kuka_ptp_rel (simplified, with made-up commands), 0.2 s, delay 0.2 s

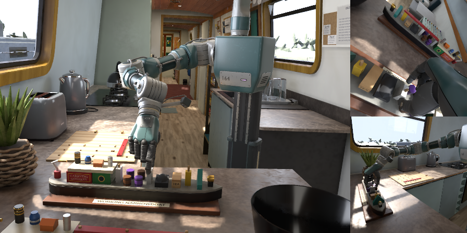R joints 74 25 -84 82 56 -54 33, 647 30 98, 1 1 -100, 87 50 1, 20, tips 16 22 124, 15 71 125, 7 43 68, -10 41 59, -22 41 54. Torso joints 809. Base. Camera 1282 545 419, -80 -56 -21, -57 82 4

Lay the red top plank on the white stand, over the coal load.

PTP_REL {A1 0.04, A2 0.02, A3 0.05, A4 0.08, A5 0.03, A6 -0.10, A7 0.01}
GRIP(20.7)
SET_ring({ring_x 0.0, ring_y -0.1, ring_z 1.9})
SET_little({little_x -0.1, little_y 0.1, little_z 1.2})
